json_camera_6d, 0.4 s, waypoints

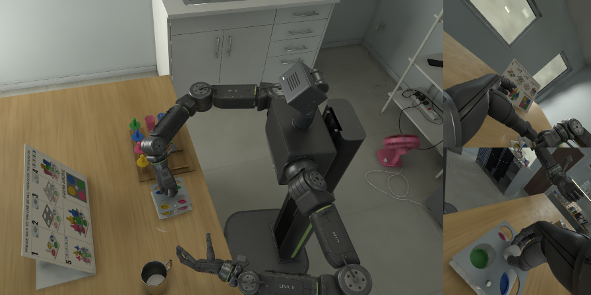R -199 168 1377, -7 64 76, 52 68 -52, 18, tips 13 25 104, 20 56 105, 5 55 105, -8 34 55, -18 33 49. L -85 292 1089, -46 -71 53, 88 -31 35, 81, tips 13 10 103, 18 -89 104, 3 -90 105, -11 -90 102, -24 -88 86. Base. Camera 1260, 8 -63 -77
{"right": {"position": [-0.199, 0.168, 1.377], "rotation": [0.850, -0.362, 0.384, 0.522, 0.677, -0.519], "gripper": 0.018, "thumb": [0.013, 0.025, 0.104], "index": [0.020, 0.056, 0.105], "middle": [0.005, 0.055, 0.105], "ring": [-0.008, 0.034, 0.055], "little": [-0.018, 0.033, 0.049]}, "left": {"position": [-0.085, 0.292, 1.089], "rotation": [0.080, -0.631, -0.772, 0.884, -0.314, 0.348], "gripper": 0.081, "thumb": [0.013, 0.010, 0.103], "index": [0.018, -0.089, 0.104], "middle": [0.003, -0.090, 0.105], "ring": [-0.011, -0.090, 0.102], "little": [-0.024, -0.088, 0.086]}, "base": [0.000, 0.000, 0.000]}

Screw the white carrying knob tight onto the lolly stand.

{"right": {"position": [-0.200, 0.168, 1.378], "rotation": [0.985, -0.074, 0.158, 0.158, 0.765, -0.625], "gripper": 0.002, "thumb": [0.014, 0.036, 0.101], "index": [0.020, 0.050, 0.104], "middle": [0.005, 0.049, 0.103], "ring": [-0.008, 0.034, 0.051], "little": [-0.017, 0.033, 0.046]}, "left": {"position": [-0.085, 0.292, 1.089], "rotation": [0.080, -0.631, -0.772, 0.884, -0.313, 0.348], "gripper": 0.081, "thumb": [0.013, 0.010, 0.103], "index": [0.018, -0.089, 0.104], "middle": [0.003, -0.090, 0.105], "ring": [-0.011, -0.090, 0.102], "little": [-0.024, -0.088, 0.086]}, "base": [0.000, 0.000, 0.000]}
